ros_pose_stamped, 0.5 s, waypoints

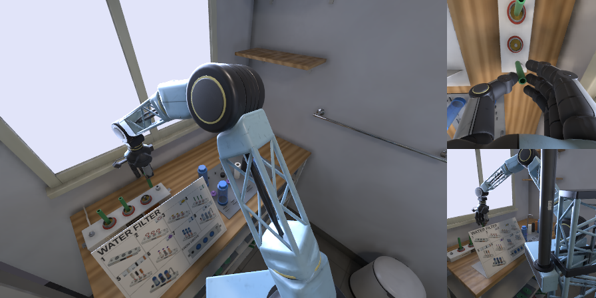R 611 513 1024, 10 9 -99, 76 64 13, 13, tips 0 -18 176, 30 16 177, 0 18 179, -30 16 178. Base. Camera 25 196 1637, 76 -8 -64, -10 -99 0
pose: {position: {x: 0.6108, y: 0.5130, z: 1.0239}, orientation: {x: 0.421, y: 0.905, z: 0.062, w: 0.024}}
gripper: {position: 0.0132}
thumb: {thumb_x: 0.0000, thumb_y: -0.0184, thumb_z: 0.1760}
index: {index_x: 0.0303, index_y: 0.0163, index_z: 0.1774}
middle: {middle_x: 0.0000, middle_y: 0.0181, middle_z: 0.1787}
ring: {ring_x: -0.0303, ring_y: 0.0162, ring_z: 0.1776}
base: {forward: 0.0000, left: 0.0000, turn_left: 0.000}

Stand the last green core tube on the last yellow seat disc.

pose: {position: {x: 0.5818, y: 0.5452, z: 1.0103}, orientation: {x: 0.410, y: 0.909, z: 0.064, w: 0.024}}
gripper: {position: 0.0000}
thumb: {thumb_x: 0.0000, thumb_y: -0.0155, thumb_z: 0.1752}
index: {index_x: 0.0303, index_y: 0.0159, index_z: 0.1775}
middle: {middle_x: 0.0000, middle_y: 0.0138, middle_z: 0.1775}
ring: {ring_x: -0.0303, ring_y: 0.0161, ring_z: 0.1777}
base: {forward: 0.0007, left: 0.0000, turn_left: 0.000}
